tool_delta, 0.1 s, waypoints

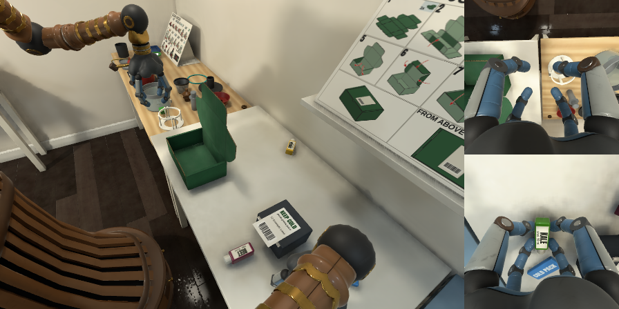R 189 629 144, 0 100 0, 31 0 95, 39, tips 0 -29 178, 31 2 177, 2 29 178, -29 -2 177. L -310 474 819, 0 100 0, -96 0 29, 70, tips 0 45 179, 45 0 179, 0 -45 179, -44 0 179. Base. Camera 651, 2 70 72, 100 -3 0

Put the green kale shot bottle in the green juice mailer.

R500500499501499499486t500513494i483495492m496482491r517504492 L499500501501500501500t500500500i500501500m500500499r500501500 B499500500
